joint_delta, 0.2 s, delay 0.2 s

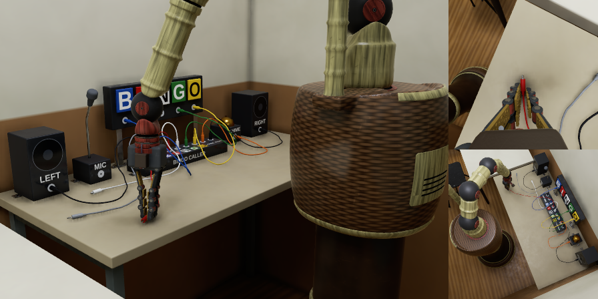R joints -53 36 57 64 13 22 -84, 349 468 804, -5 7 -100, 81 58 0, 10. Torso joints 387. Base. Camera -697 1088 1308, 73 -62 -27, -65 -76 0

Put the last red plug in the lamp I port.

R544424491561483519583490 B500500500
